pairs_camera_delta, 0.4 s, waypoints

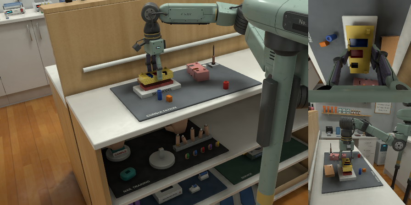R 7 -120 1207, 8 89 45, -43 -38 82, 56. Base. Camera 525, -8 -89 -45

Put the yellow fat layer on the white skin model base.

position x=+1 y=+9 z=+5 rotation rx=+0.0 ry=-0.3 rz=+0.6 grip=-8 | base forward=+0 left=+0 turn_left=+0.0
